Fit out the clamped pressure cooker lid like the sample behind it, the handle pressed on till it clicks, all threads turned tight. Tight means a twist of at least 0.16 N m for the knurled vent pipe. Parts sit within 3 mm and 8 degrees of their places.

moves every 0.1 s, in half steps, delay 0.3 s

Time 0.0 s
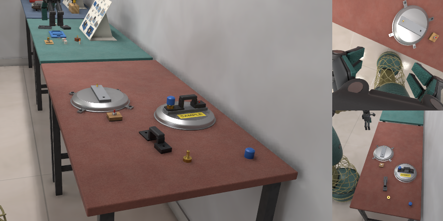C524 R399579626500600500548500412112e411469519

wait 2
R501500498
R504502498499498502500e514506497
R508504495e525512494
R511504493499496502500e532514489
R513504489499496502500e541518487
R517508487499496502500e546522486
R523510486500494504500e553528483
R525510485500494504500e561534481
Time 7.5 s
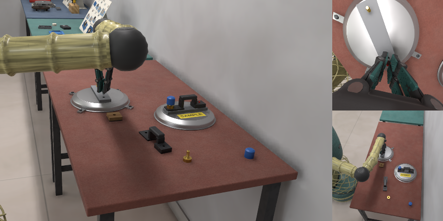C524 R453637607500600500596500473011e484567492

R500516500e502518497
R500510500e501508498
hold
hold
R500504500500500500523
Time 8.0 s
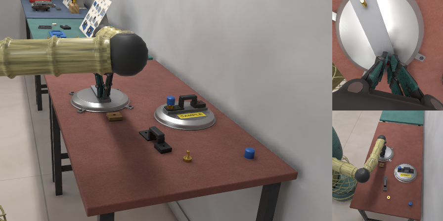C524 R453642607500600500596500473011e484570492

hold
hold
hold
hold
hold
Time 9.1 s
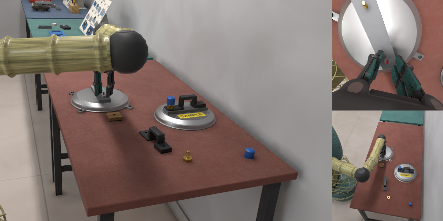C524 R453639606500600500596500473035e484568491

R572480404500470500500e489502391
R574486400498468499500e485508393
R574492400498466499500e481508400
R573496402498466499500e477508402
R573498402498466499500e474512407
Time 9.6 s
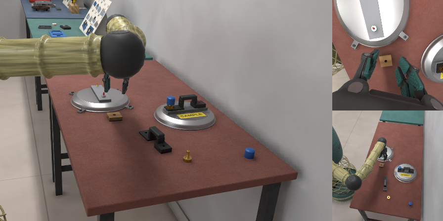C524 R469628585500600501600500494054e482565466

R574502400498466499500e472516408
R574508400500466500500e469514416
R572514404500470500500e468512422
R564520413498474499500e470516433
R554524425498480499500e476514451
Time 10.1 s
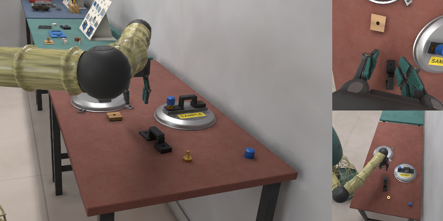C524 R490627557500600500596500527054e476568438

R537530450498486499500e485518467
R521528473e494514487
R508516491498498499500
hold
hold
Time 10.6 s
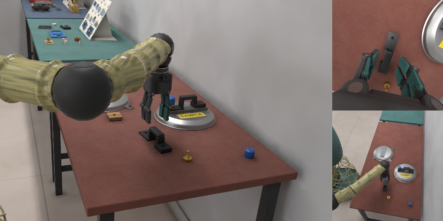C524 R506633536500600501588500548054e468573422

hold
R499500502
hold
hold
R498500503
hold
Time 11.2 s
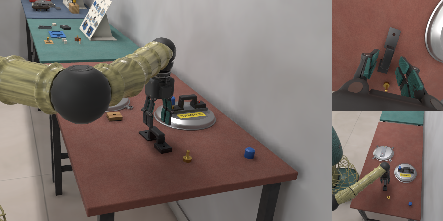C524 R507636534500600500587500549054e468573421

hold
hold
R498512499
R498526499500500500490
R498536499
R498540499
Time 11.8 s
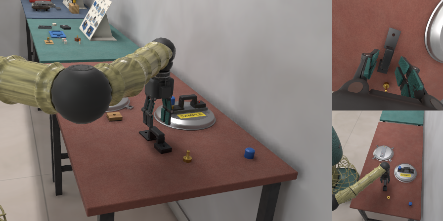C524 R507636535500600500587500549054e468573421

R497536501
R499528502
R499514502
hold
hold
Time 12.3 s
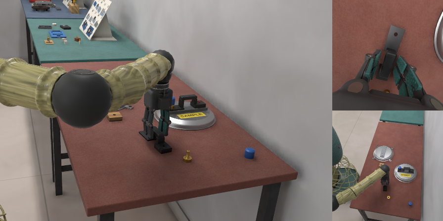C524 R507646534500600500587500549044e469576421

R500498500500500500460
R500500500500500500460
R500500500500500500460
R499498502500500500472
Re500506500
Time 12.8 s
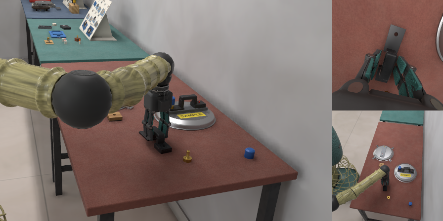C524 R507647534500600500587500549038e469576422

hold
hold
hold
hold
hold
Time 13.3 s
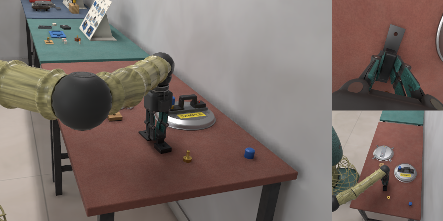C524 R507647534500600500587500549025e469577422

hold
hold
hold
R498498499
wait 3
R498480503
R494460510
R478448533500502500500
R458444561e520484540
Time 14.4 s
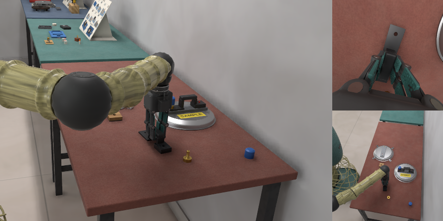C524 R507647534500600500587500549025e468577421

R443450582498504499500e528482559
R437460593500506500500e530480570
R432466597e531482580
R430470600502504501500e530480586
R429476602500506500500e528480592
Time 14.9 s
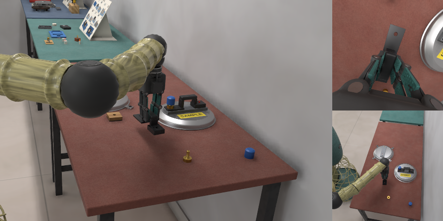C524 R499634546500600500588500547025e472572429

R429480602500506500500e525482597
R431482603502506501500e522484600
R432486601502504501500e518488602
R430488600502504501500e513486606
R429492602500506500500e508486610
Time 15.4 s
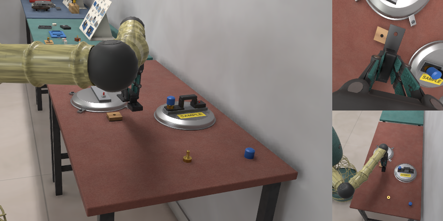C524 R480627573501600499591500542025e480566454

R429496602500506500500e503490614
R430502600502504501500e498494611
R437508593503504499500e494498602
R445514579e493504585
R463520553e494512560
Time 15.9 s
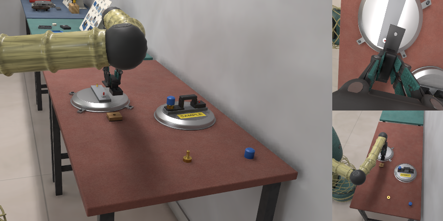C524 R460624602500600499593500538025e483563485

R481524528
R492516509502502501500
hold
hold
hold
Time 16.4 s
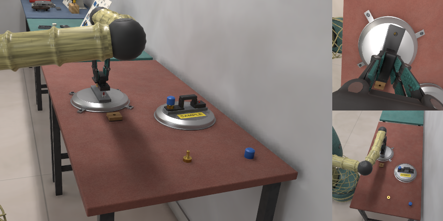C524 R448629620500600500593500536025e482564505

hold
hold
R500500500
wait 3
R503508499
R503518499
R500524500
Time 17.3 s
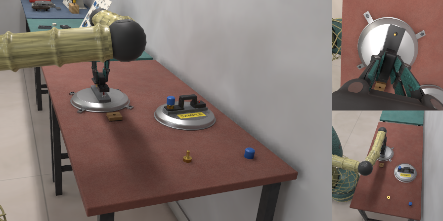C524 R448630620500600500594500535025e482564505

R500524500500498500500
R500520500e502518501
R500518500
hold
R500502500
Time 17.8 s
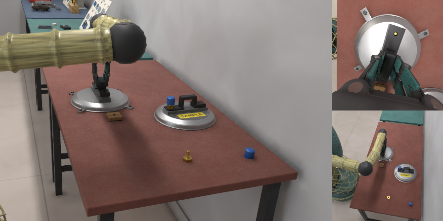C524 R448635620500600500593500536025e482566505

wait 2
R500512500
R500520500
R500528500
R500534500
R501534498
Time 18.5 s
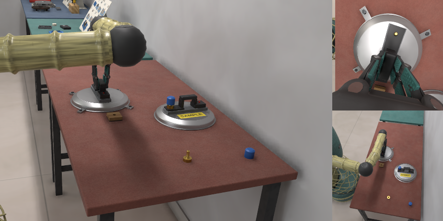C524 R448636620500600500593500536025e482568505

hold
hold
R501524498
R500514500e499506509
R500504500e498502511
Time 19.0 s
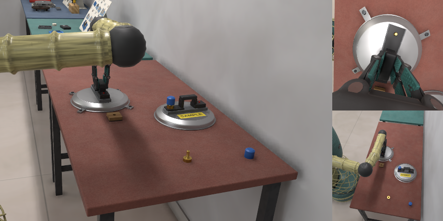C524 R448637620500600502593500536025e482568504

R500494500e499494506
R500492500
hold
hold
R500496500
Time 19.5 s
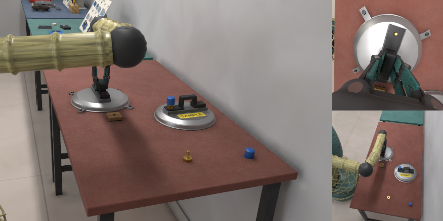C524 R448637620500600501593500536025e482569505

R500500500498500499519
R500502500
hold
hold
hold
hold
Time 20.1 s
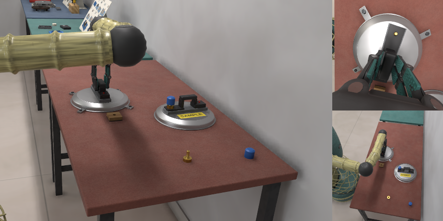C524 R448637620500600500593500536043e482568505

hold
R500482500
R502462497500500500508e500486493
R515448479500494500500
R532448454500486500500
R553462427500476500500e507486415
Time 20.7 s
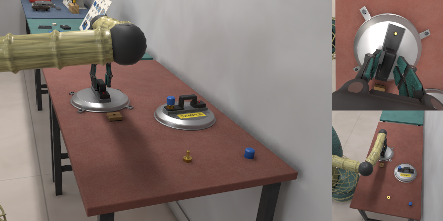C524 R448634620500600500593500536044e482567506

R566480411499468502500e507504399
R574492405499464502500e505514388
R572498404500462500500e499514390
R572502401498460499500e494514394
R573502402498458499500e489510395
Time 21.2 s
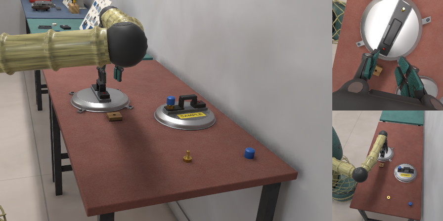C524 R461624603500600500584500555052e483563488

R572504404498456499500e485512397
R572506404498454499500e482512407
R572508404498454499500e478514412
R573508402498452499500e476518413
R572508404498452499500e474518419
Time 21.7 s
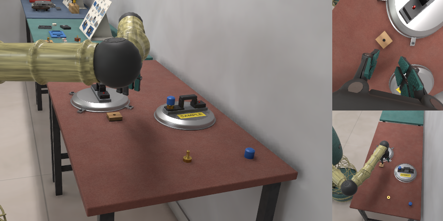C524 R482625575500600501555499583052e481567458

R571510405500454500500e472514422
R571514405500454500500e471512431
R572516404498456499500e471512436
R572518404498458499500e471514440
R571518405498458499500e470512442
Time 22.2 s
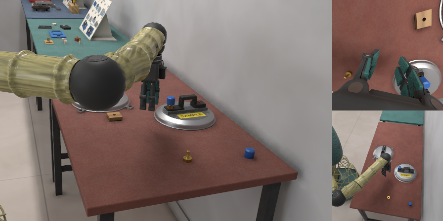C524 R502628548499600501513499599052e474572434

R571520405498460499500e471512447
R569522409499464497500e475512457
R562528416499468497500e478514463
R553532427498474499500
R536528452500484500500
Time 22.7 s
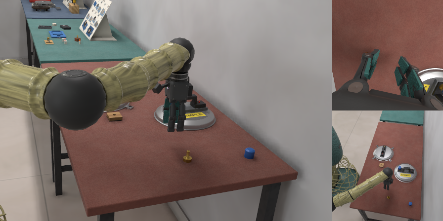C524 R522633522499600500474500596052e466575417

R519524476500492500500
R507514492
hold
hold
hold
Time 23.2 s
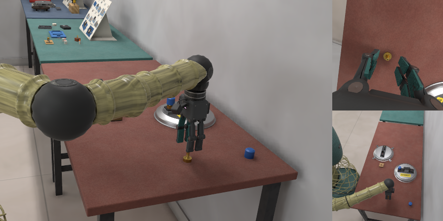C524 R533641507499600501457499590052e462578411

hold
hold
R496498502
hold
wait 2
R501512503
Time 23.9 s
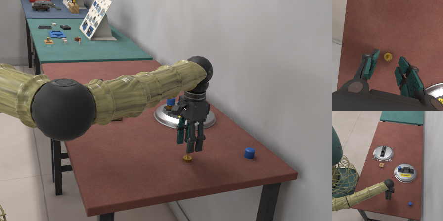C524 R533641507499600500458500591052e462578411

R501526503498500499490
R501536503
R501538503
R499534502
R499528502e499516497
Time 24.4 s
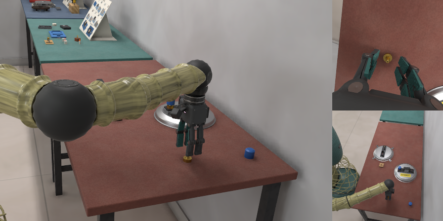C524 R533645508500600499458500591049e462578411

R497514501e499514497
R498504499e499504497
hold
R499498502500498500460
R499498502500498500460
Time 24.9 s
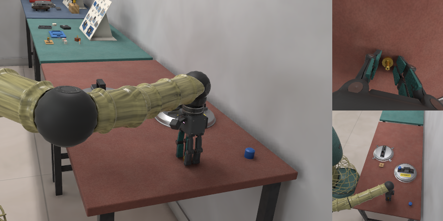C524 R533652508500600500458500591042e463582412

R499498502500500500460
hold
hold
hold
hold
